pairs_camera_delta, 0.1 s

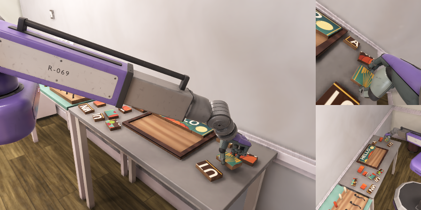R 251 185 790, -2 92 40, 85 -19 49, 46, tips 15 15 122, 24 77 123, 6 77 123, -8 28 66, -17 31 57. Base. Camera 1258, 2 -92 -40

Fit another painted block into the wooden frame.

position x=-25 y=-35 z=+23 rotation rx=+0.0 ry=-1.2 rz=-0.5 grip=-15 thumb thumb_x=+1 thumb_y=+13 thumb_z=-2 index index_x=+0 index_y=-6 index_z=-1 middle middle_x=+0 middle_y=-7 middle_z=-2 ring ring_x=+0 ring_y=+0 ring_z=-3 little little_x=+1 little_y=+0 little_z=+1 | base forward=+0 left=+0 turn_left=+0.0
